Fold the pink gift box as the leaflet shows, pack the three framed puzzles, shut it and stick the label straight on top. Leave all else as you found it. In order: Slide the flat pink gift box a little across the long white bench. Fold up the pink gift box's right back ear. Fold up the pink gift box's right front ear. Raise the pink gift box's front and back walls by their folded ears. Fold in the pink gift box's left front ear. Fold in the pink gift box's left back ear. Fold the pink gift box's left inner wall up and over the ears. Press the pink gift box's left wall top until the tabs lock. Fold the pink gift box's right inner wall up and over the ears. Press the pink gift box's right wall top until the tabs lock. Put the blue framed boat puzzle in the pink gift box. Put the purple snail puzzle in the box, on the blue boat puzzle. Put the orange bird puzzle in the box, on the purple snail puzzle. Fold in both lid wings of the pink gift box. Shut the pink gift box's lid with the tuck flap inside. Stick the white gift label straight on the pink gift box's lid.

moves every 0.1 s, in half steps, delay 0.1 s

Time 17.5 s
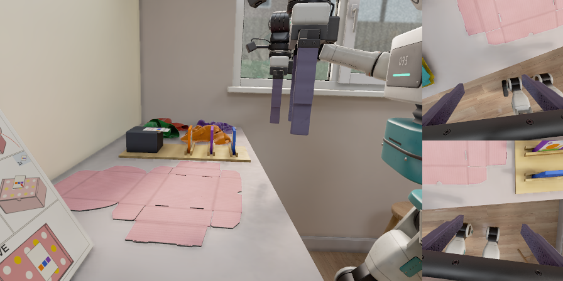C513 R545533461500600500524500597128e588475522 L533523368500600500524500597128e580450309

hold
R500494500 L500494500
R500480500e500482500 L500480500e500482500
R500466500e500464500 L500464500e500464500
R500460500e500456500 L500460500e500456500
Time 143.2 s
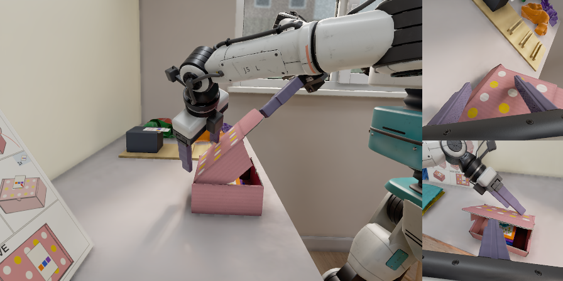C513 R527523415430563467475522594000e559460509 L492550422500574567559446560096e553490333

hold
hold
R496498499498502498500
R492494499
R490494497501502496500
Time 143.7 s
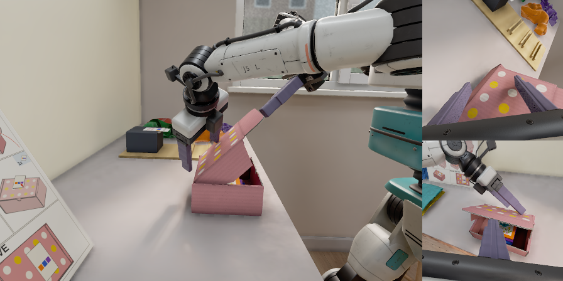C513 R527523415430563467476523594000e560460509 L492550422500574567559446559096e553490334

R488496496501504496500
R492504499
R496512499500500502500 L502500500
R500516502499500504500
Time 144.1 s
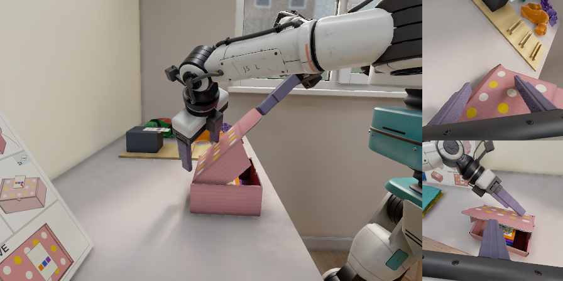C513 R525522415431565468478524595000e559460508 L492550422500574567559446559096e553490334

R500514502e495502491 L500502500
R498510502502500502500
R498508502
hold
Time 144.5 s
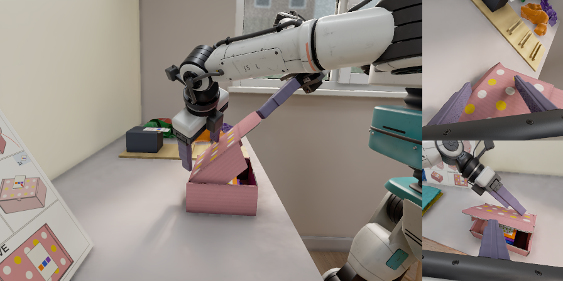C513 R526524415429563468477523595000e559460507 L492550422500574567559446559096e553489334

hold
hold
R498508500500502500500
R498512500500504502500
R500520500501504506500
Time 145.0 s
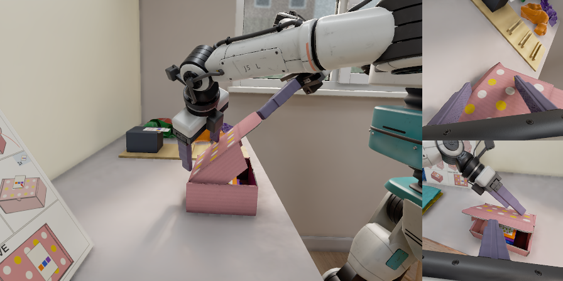C513 R526524415429563468477523595000e558461507 L492550422500574567560446559096e553489334

R504528501501504508500
R506534499501504510500
R508538499501502510500
R508544499500500512500
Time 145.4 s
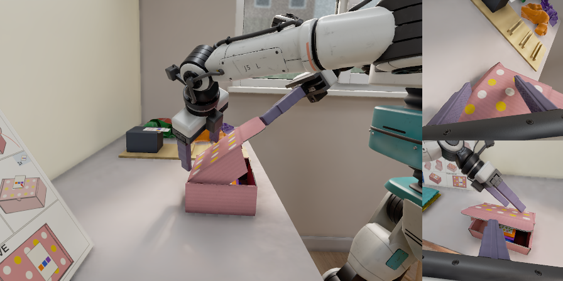C513 R528528415424558470478521595000e555464501 L492550422499574567560447560096e553489334

R508550501502500514500e480540455
R502554500502502516500e478546449
R496558499502502516500e480556455
R486560502500502514500e486556464
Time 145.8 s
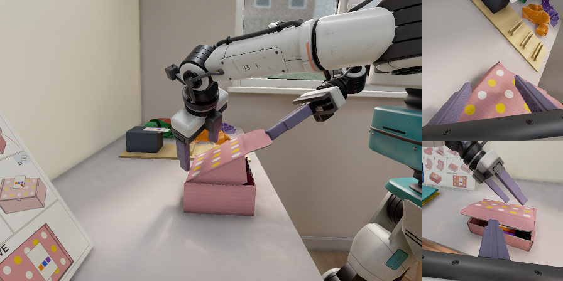C513 R531536414419551470476518595000e550472492 L491550422498574567560447560097e553489334

R473558505500502512500e493548477
R459550505501502510500e497534494
R455540502e501522504
R464526501e502512512
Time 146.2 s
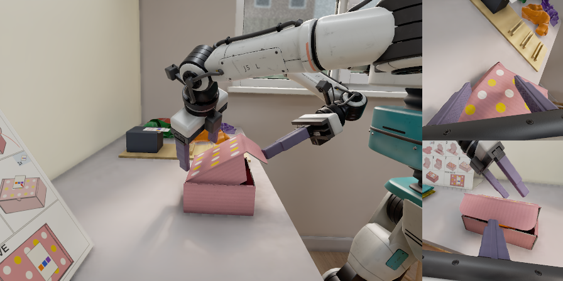C513 R528549415414542471475515596000e548483487 L491550422498574567561447560096e553489333

R469514502500500500500e503512521
R482506502e504516519
R492506501e502514514
Re501506508
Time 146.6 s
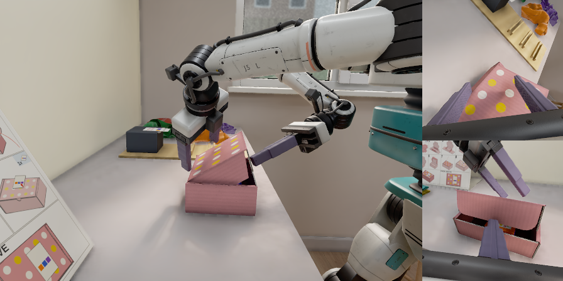C513 R523552415414541471475515596000e548486490 L492550422499574567560447560096e553489333

R496502499
hold
hold
L504506502500502498500
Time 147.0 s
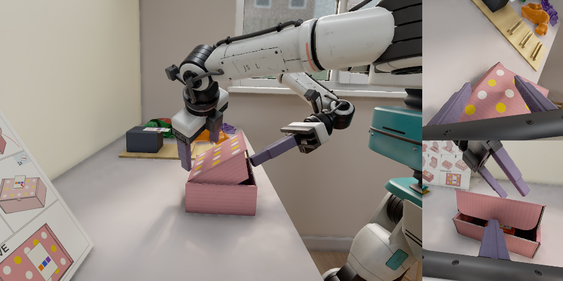C513 R522552415414542471475515596000e549486491 L492550422499574567560447560096e553489333

R496502499 L504512502
R494504499 L504522502
R494506501 L504530502501502496500
R494506501 L503536504501504496500
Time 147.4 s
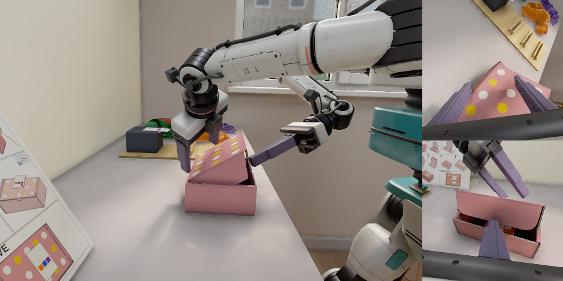C513 R522553415414541471475515596000e549487491 L491552422499574567561447559096e553490334

R494506501 L503538504
R494502499 L504540502498504498500
L504544501
L504544501496504499500
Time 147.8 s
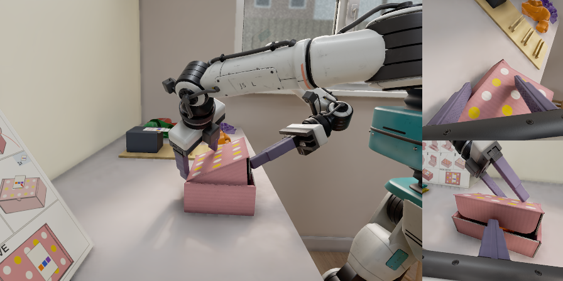C513 R522554415414542471475515596000e549487491 L491556423502573569561445557096e552494337

L504542499
L504538499
L504536499
hold
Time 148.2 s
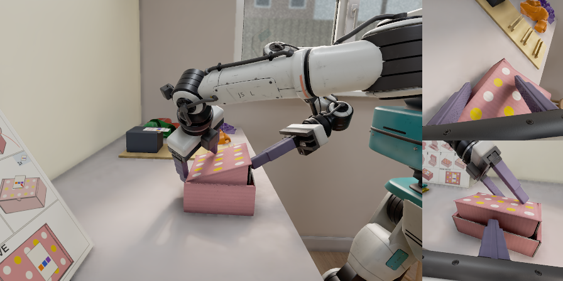C513 R522554415414542471475515596000e549487491 L491558423503571570561443555097e552497338

hold
R496494501
R501492506
R506486517 L502536498
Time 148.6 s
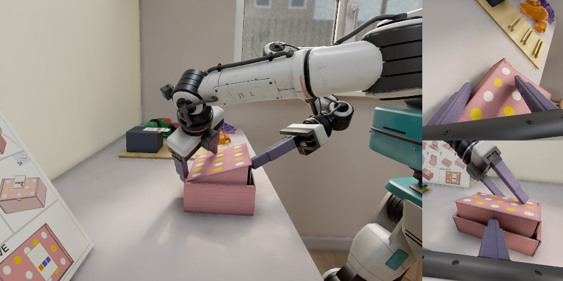C513 R523554415414543471475515596000e549487492 L491558423503571570561443555097e552497338

R509480527 L500536498
R511476542504500502500 L498528500492502503500
R512474552508498503500e519492559 L496520499
R499476558516498504500e528504578
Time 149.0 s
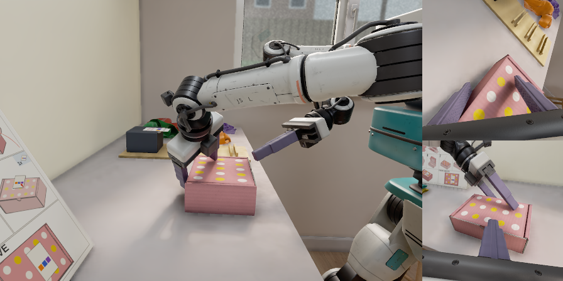C513 R525550422414542471474513596000e550485497 L491562423504573568562445556096e552498340

R489482557521496507500e531504575 L494508499498500502500
R482486546523496509500e527506558 L494502497
R483490536521496511500e521510541 L493494495
R486494530519496512500e516512532 L495488493
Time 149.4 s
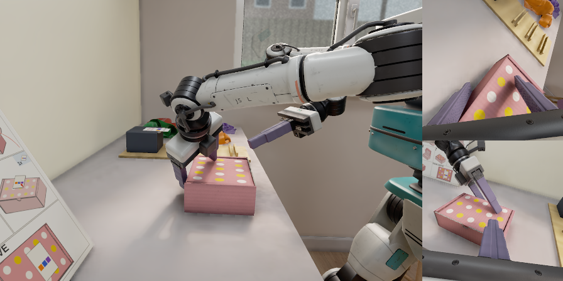C513 R523546432413542475472499596000e556485512 L491563423504573568562445556096e552498341

R484492530519496512500e518514531 L497482494498500502500e501496494
R484492530519498510500e520514533 L495480491496500501500e501478496
R486492530519498508500e522514529 L496478487494498503500
R486492530519498508500e524514531 L496478485494498503500
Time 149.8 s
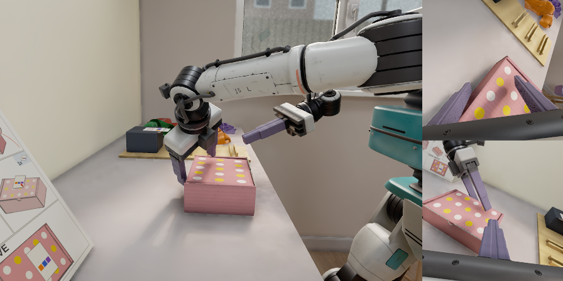C513 R519544440410538479470481593000e561488519 L490559421503575566562447558096e552496340

R484492532519498506530e526506534 L496476483492496503492
R476492543526496499500e533482541 L497470479483494506500
R469490556533494492500e546470552 L500462472474492511475
R463492566535494496500 L506460472470490514500
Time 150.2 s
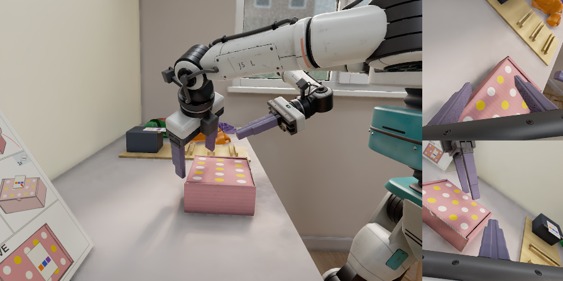C513 R515542448410540483468464587000e567488527 L489553417497582558562456565096e552488336

R459498569536494505500e552494549 L511466479466488516460
R452502573537492509500e551502541 L517472494466488514479
R450502574537492509500e550506537 L523474507466488514481
R450500574537492509500e545502530 L527478511470488512500
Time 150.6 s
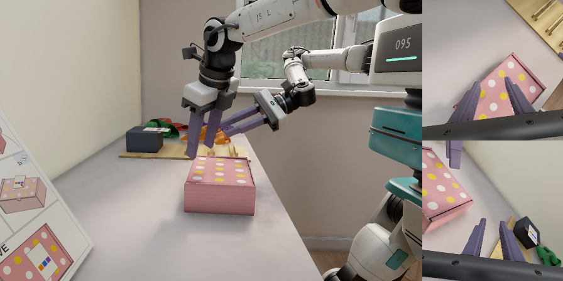C513 R505541464409541489465441572030e578485538 L492545414483592535559481578043e554472335

R452502573537494509500e537506525 L525482511474490511486
R450502572537494509500 L515488506481494508500
R452504573537492509500e532508518 L508494503490498503500
R450502572537492509500e530508516 Le499500506
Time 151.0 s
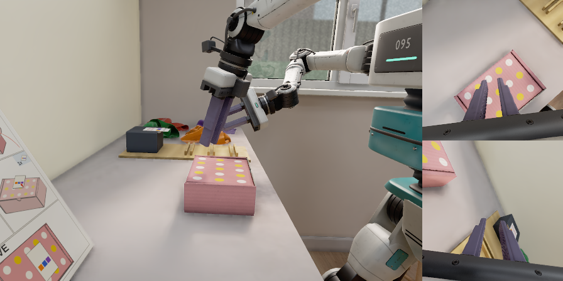C513 R495542480407537496466421551030e587486543 L496542416474595518555499583022e555460343

R450504574537494509500e519502510 L502500500500500500500
R450502572535494509500e511498505
R452502573535492509500e515508508 Le498502498
R453502571535492509500e513512506 Le501492504
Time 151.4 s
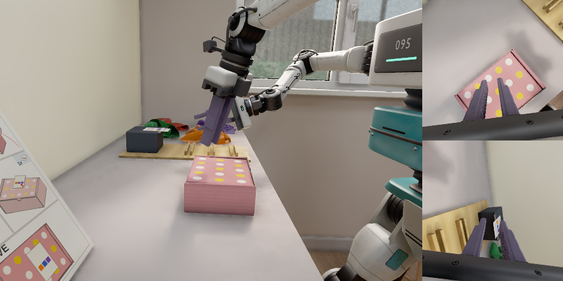C513 R484542496405532500469408525030e591486546 L496542416474595517555500583022e555459344

R457502567533494508500
R465502550526496505500
R478502533518496504500 L500500500
R490500517510498503500
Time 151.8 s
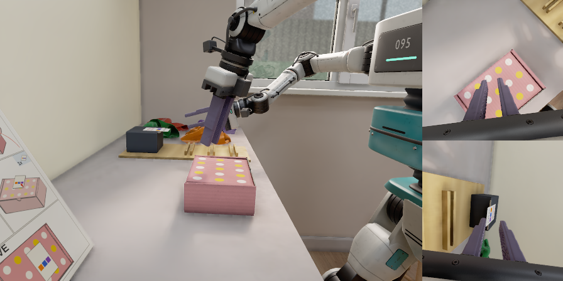C513 R475543509404527502473404503030e593488546 L496542416474595517555500583022e556458344

hold
hold
hold
hold
R490506499
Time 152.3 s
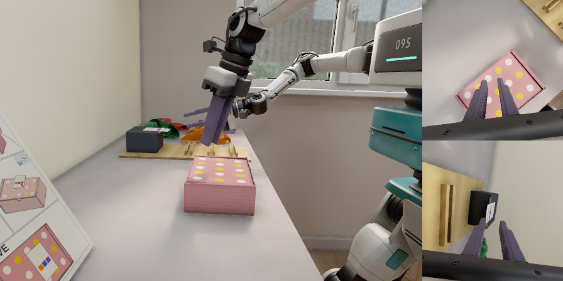C513 R475543510403526502474403500030e593488546 L496542416474595517555500583022e556458345

R478512499500500500494
R460524501
R447532501
R443528501500498500500
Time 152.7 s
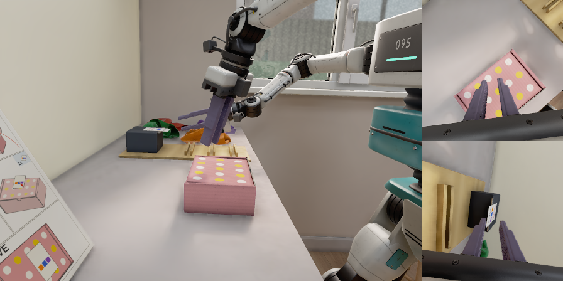C513 R468547510403526502474403500030e589490544 L496542416474595517555500583022e555458345

R447520501e457506472
R456512500e465502475
R466504500
R482502502
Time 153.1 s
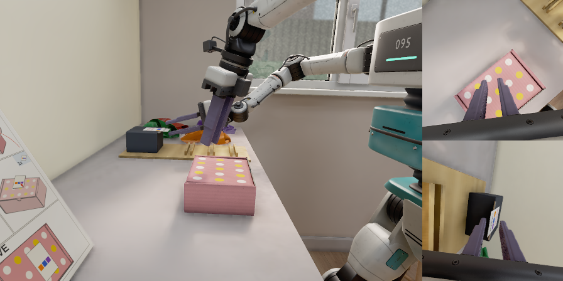C513 R457550510403526501474403500030e579492538 L496542416474595517555500583022e556458345

R494502501
hold
R500500500
R500500500500500500476
hold
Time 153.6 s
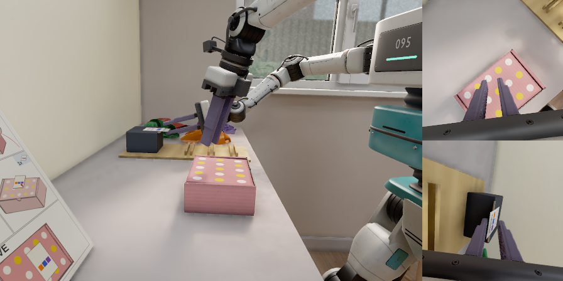C513 R456551510403526501474403500024e578492537 L496542416474595517555500583022e555458345

hold
hold
hold
R500496500
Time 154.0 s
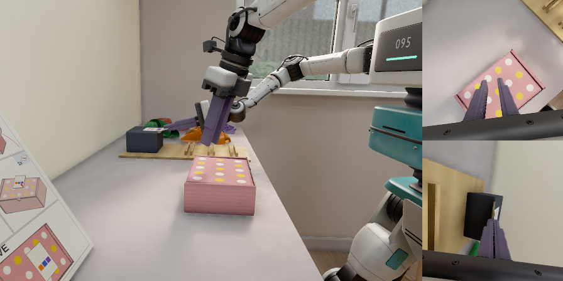C513 R456551510403526501474403500000e578492537 L496542416474595517555500583022e555458345

R500492500
R500486500
R500478500
R502466498
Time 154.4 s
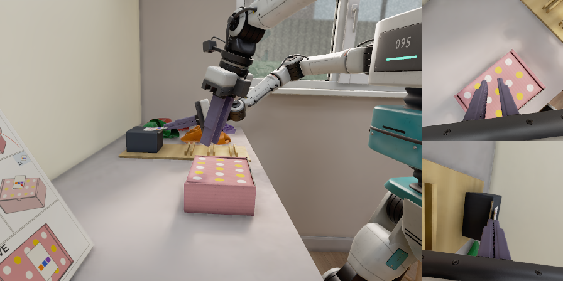C513 R456549510403526501474403500000e578492537 L496542416474595517555500583022e555458345

R505460495
R515464480
R527472461
R542482441500502500500e500484502
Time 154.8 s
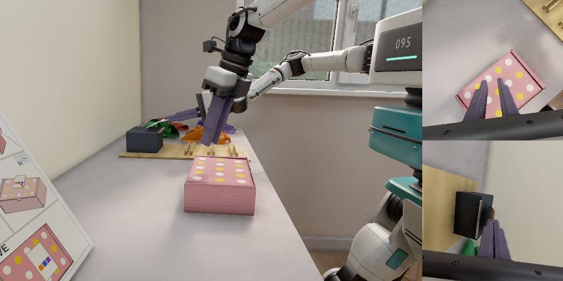C513 R457541508403526501474403500000e580488539 L496542416474595517555500583022e555458345

R554492426e494490497
R561500417e489498495
R561502415e483502490
R561500415e476506483
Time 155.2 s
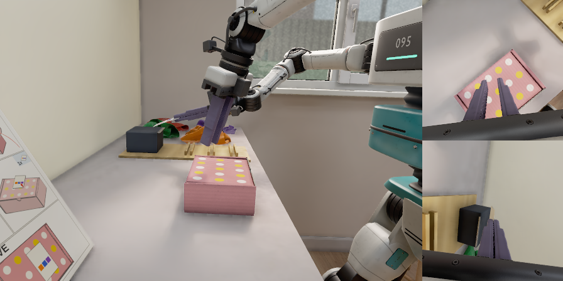C513 R468539493403526502474403500000e580485539 L496542416474595517555500583022e555458345

R561502415500502500500e469508476
R561502415e463508471
R561500415e457510460
R561504415e453516454
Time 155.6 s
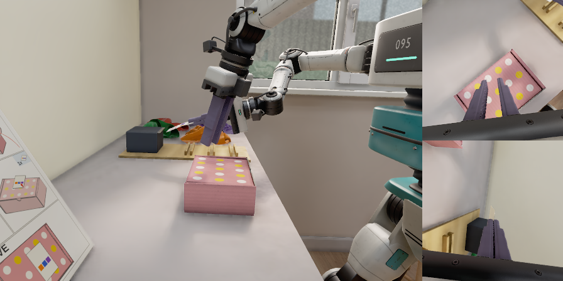C513 R480539477403526503474403500000e573487534 L496542416474595517555500583022e555458345

R561506415e449522441
R559506415500502500500
R559508415
R559510415
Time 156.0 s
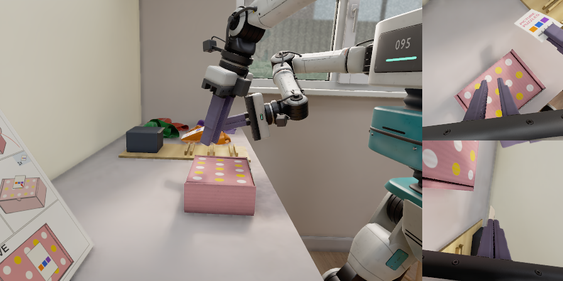C513 R495540456403526503474403500000e562491522 L496542416474595517555500583022e556458345

R559510417e457536408
R553510416
R543512419
R526516423
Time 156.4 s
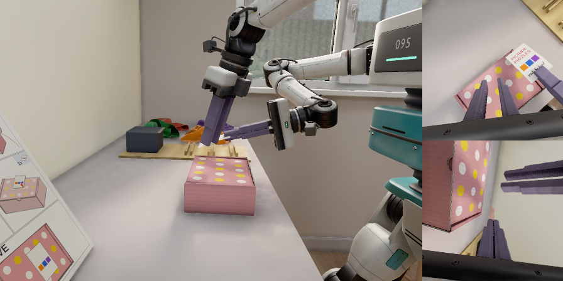C513 R508542437404526504474403500000e553500503 L496542416474595517555500583022e555458345

R513516427e488526420
R507514442498502500500
R503510458
R501506478
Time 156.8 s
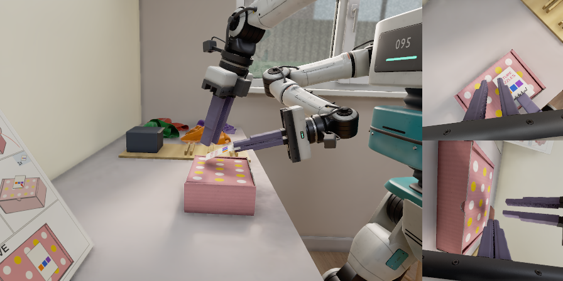C513 R512546422404526505474403501000e550506486 L496542416474595517555500583022e555458345

R501502492500498500500
hold
hold
hold
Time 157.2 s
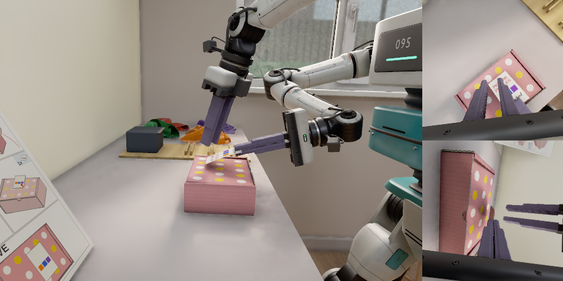C513 R512547419404526504474403501000e550508483 L496542416474595517555500583022e555458345

hold
R498504502 L499508504
R496510501 L501518508
R494518499 L502532512
R494522499 L504540515
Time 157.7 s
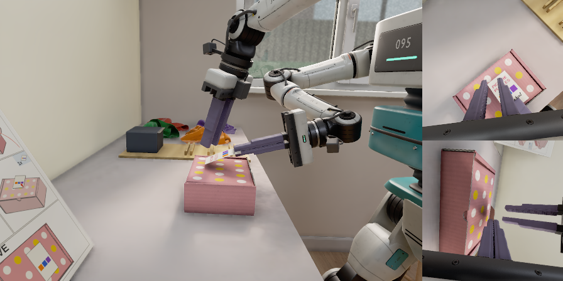C513 R512547419404526504474403501000e551508483 L496544417474595517555500583022e555459345

R494522499 L502542512
R496516499 L501538510
R498508500 L499532506
L500524502
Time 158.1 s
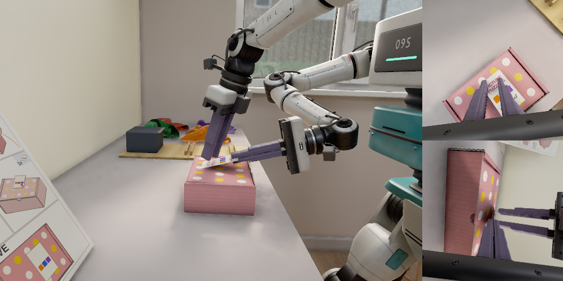C513 R511551419404526504474403501000e551510483 L497551419474595517555500583022e553464348

L500516498
R500500500 L500510498
hold
R500500500500500500514
